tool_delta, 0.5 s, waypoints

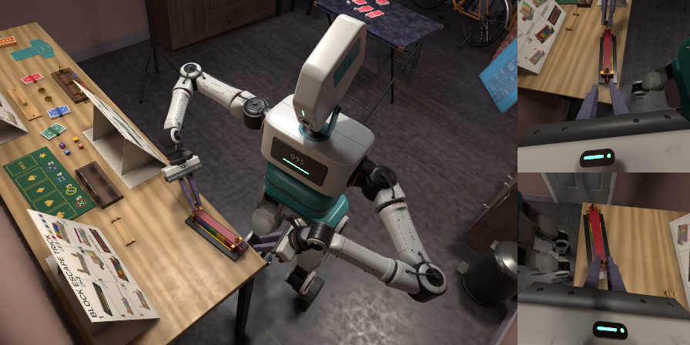R -136 1081 757, 36 79 -49, -80 0 -59, 15. L 94 1023 575, -54 78 32, 50 -1 86, 27. Base. Camera 1192, 6 76 65, 100 -8 0

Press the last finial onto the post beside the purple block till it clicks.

R497498506501500500485 L500500500 B500500500
